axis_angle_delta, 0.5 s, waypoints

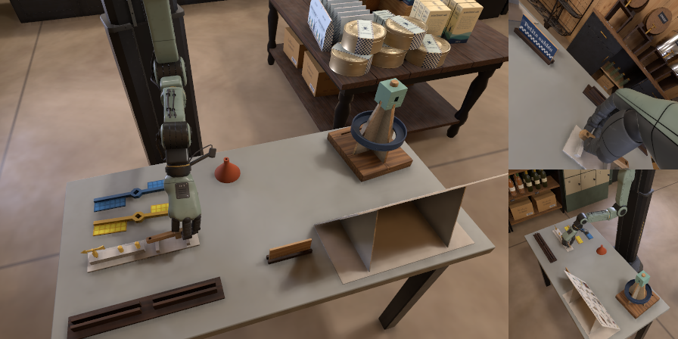R 531 -160 59, -4 -16 -99, 97 -25 0, 6, tips 19 43 148, 31 67 150, 8 69 149, -13 49 74. Camera 1079 -274 876, -58 35 -74, 51 86 0

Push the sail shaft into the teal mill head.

position: 0.0 0.0 1.6; rotation: 0.18 0.98 0.03 0.1; gripper: 0.0; thumb: 0.3 2.6 -1.0; index: -0.3 -1.4 -0.5; middle: -0.1 -1.0 -0.5; ring: 0.0 0.2 -0.6
